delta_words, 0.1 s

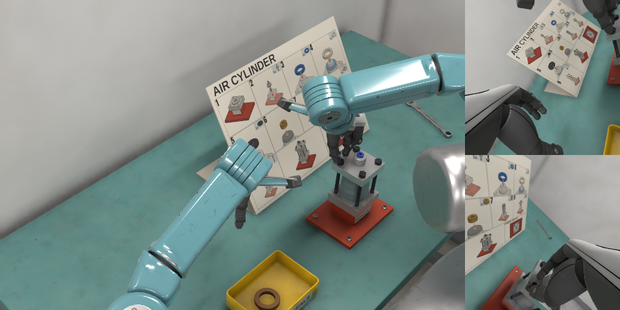R 221 829 950, 0 100 0, 70 0 71, 4, tips 15 33 124, 16 62 125, 6 43 71. L 5 833 807, 0 100 0, 26 0 -97, 57, tips 15 -10 124, 21 -83 126, 4 -83 125. Base. Camera 1005, 0 66 75, 100 0 0

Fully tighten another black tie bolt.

R right 1 up 12 near 2 ccw 29 open 8t500494501i499503500m500500503 L right 0 open 1t500500500i500500500m500500500 B500500500
